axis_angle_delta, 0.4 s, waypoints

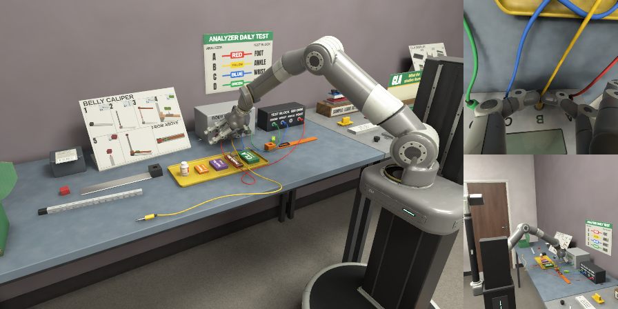R 284 -751 33, 9 -49 -87, 99 0 10, 0, tips 0 -14 157, 30 123 158, 0 9 160, -30 126 156. Base. Camera 933 467 604, -43 -79 -43, -88 48 -1

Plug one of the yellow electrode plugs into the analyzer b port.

position: 0.0 0.0 0.1; rotation: -0.82 0.19 0.54 0.6; thumb: 0.0 1.9 -1.2; index: 0.0 0.4 -0.4; middle: 0.0 -2.8 -2.0; ring: 0.0 0.0 0.0
base: 0.0 0.0 -0.1
